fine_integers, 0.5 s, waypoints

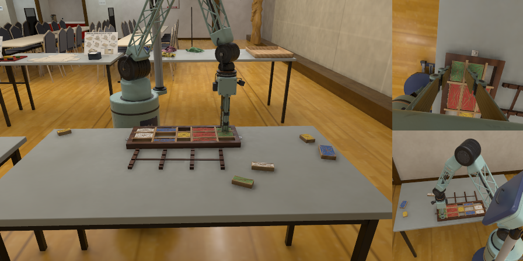R 627 95 51, 0 0 -100, 72 -69 0, 51. Base. Camera 1429 -899 585, -65 64 -41, 71 71 0
62658,9516,5098,28859,12321,-49,5055,0,0,0

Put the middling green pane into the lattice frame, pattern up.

63149,9850,6041,29021,11940,-33,5784,-36,-44,-1
